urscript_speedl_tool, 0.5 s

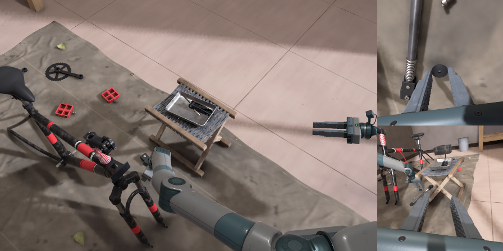R 533 1240 878, -94 26 23, 31 33 89, 45. L -188 1559 826, -32 93 16, -44 0 -90, 34. Camera 1596, 1 81 58, 100 -1 0

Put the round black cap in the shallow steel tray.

speedl(in_tool([0.000, 0.000, 0.000, 0.00, 0.00, 0.00]), a=5) # right
rq_move(166) # right
speedl(in_tool([-0.001, -0.028, -0.165, 0.01, 0.01, 0.01]), a=5) # left
rq_move(192) # left
